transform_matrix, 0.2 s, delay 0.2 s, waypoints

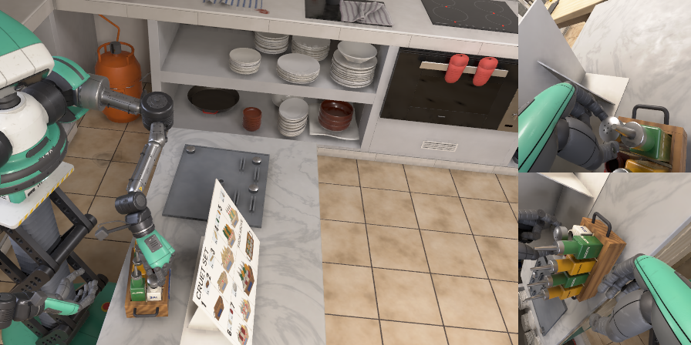R 323 -194 139, -2 100 -7, 68 -4 -74, 30, tips 15 24 125, 21 70 125, 4 69 125, -12 70 122, -28 72 109. L 482 -119 133, 0 0 -100, -90 43 0, 17, tips 15 -25 124, 15 -69 125, 6 -45 63, -10 -43 56, -22 -42 50. Base. Camera 917 -818 1232, -19 73 -66, 94 32 9
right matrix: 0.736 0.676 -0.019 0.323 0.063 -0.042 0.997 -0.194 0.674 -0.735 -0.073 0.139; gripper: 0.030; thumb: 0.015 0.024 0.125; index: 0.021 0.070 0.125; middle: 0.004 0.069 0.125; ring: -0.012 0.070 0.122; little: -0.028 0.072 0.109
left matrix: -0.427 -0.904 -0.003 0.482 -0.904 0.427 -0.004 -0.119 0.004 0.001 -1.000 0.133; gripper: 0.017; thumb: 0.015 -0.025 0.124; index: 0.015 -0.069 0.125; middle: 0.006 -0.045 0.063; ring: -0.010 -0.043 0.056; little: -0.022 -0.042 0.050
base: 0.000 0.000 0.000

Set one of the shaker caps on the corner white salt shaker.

right matrix: 0.738 0.675 -0.024 0.322 0.074 -0.045 0.996 -0.194 0.671 -0.737 -0.083 0.139; thumb: 0.015 0.024 0.124; little: -0.028 0.071 0.109
left matrix: -0.427 -0.904 -0.002 0.482 -0.904 0.427 -0.003 -0.118 0.004 0.001 -1.000 0.125; gripper: 0.001; thumb: 0.016 -0.038 0.121; index: 0.017 -0.056 0.121; middle: 0.007 -0.045 0.063; ring: -0.010 -0.042 0.056
